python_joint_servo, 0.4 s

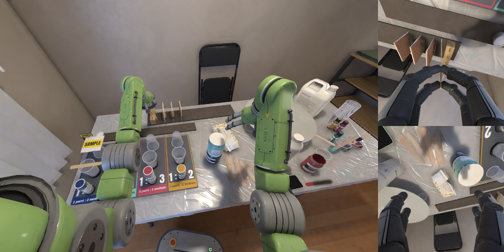R joints -3 -13 93 52 121 147 34, 553 -170 304, 34 2 -94, 0 100 2, 126, tips 18 -74 147, 18 74 147, -18 74 147, -18 -74 147. L joints 13 19 60 30 30 -92 -47, 728 336 216, 53 7 -85, -42 89 -19, 0, tips 18 6 146, 18 -7 146, -18 -7 146, -18 7 146. Torso joints 672. Base. Camera 111 12 776, 65 9 -75, 14 -99 0
right.servo_j([-0.058, -0.220, 1.628, 0.902, 2.104, 2.564, 0.594])
right.gripper.move(0.126)
right.move_thumb(0.018, -0.074, 0.147)
right.move_index(0.018, 0.074, 0.147)
right.move_middle(-0.018, 0.074, 0.147)
right.move_ring(-0.018, -0.074, 0.147)
left.servo_j([0.230, 0.336, 1.050, 0.522, 0.532, -1.611, -0.821])
left.gripper.move(0.000)
left.move_thumb(0.018, 0.006, 0.146)
left.move_index(0.018, -0.007, 0.146)
left.move_middle(-0.018, -0.007, 0.146)
left.move_ring(-0.018, 0.007, 0.146)
torso.move(0.672)
base.move(0.000, 0.000, 0.000)

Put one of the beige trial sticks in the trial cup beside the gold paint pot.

left.servo_j([0.258, 0.280, 1.196, 0.427, 0.748, -1.799, -0.513])
left.move_thumb(0.018, 0.003, 0.145)
left.move_index(0.018, -0.003, 0.144)
left.move_middle(-0.018, -0.003, 0.144)
left.move_ring(-0.018, 0.003, 0.144)
